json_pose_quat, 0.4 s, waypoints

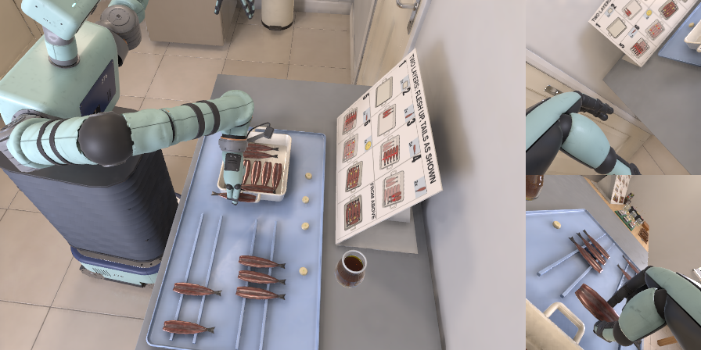R 563 -192 75, 1 -10 -99, 7 -99 10, 12, tips 13 22 104, 13 56 105, 5 36 58. L 434 323 225, 0 0 -100, -100 0 0, 81, tips 13 10 103, 18 -89 104, 3 -90 105. Base. Camera 725 -654 827, -12 58 -81, 98 20 0
{"right": {"position": [0.563, -0.192, 0.075], "rotation": [0.052, 0.998, 0.035, 0.001], "gripper": 0.012, "thumb": [0.013, 0.022, 0.104], "index": [0.013, 0.056, 0.105], "middle": [0.005, 0.036, 0.058]}, "left": {"position": [0.434, 0.323, 0.225], "rotation": [0.000, 0.707, -0.707, -0.001], "gripper": 0.081, "thumb": [0.013, 0.010, 0.103], "index": [0.018, -0.089, 0.104], "middle": [0.003, -0.090, 0.105]}, "base": [0.000, 0.000, 0.000]}

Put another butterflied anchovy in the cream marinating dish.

{"right": {"position": [0.586, -0.109, 0.072], "rotation": [0.068, 0.997, 0.037, 0.005], "gripper": 0.000, "thumb": [0.013, 0.025, 0.104], "index": [0.013, 0.053, 0.104]}, "left": {"rotation": [0.001, 0.707, -0.707, -0.001]}}
